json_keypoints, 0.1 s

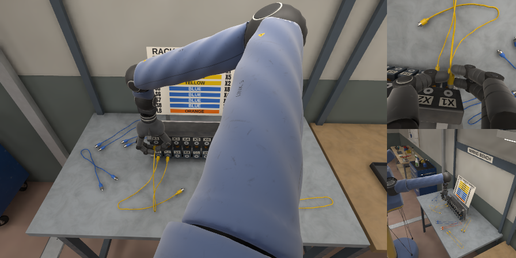R 763 -100 133, -6 1 -100, -4 100 1, 5, tips 0 -16 158, 15 8 161, -15 15 161. Base. Camera 157 -264 853, 72 -1 -70, -2 -100 0
{"arm": {"points": [770.0, -101.3, 252.4, 763.3, -112.7, 132.5, 762.3, -87.9, 132.7], "thumb": [0.0, -16.0, 158.2], "index": [15.2, 7.8, 161.1], "middle": [-15.2, 14.8, 160.9]}, "base": [0.0, 0.0, 0.000]}

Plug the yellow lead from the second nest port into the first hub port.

{"arm": {"points": [768.9, -100.7, 251.9, 763.7, -110.0, 132.0, 763.4, -90.0, 132.1], "thumb": [0.0, -5.8, 153.0], "index": [15.2, -2.4, 155.7], "middle": [-15.2, 4.7, 155.6]}, "base": [0.0, 0.1, 0.001]}
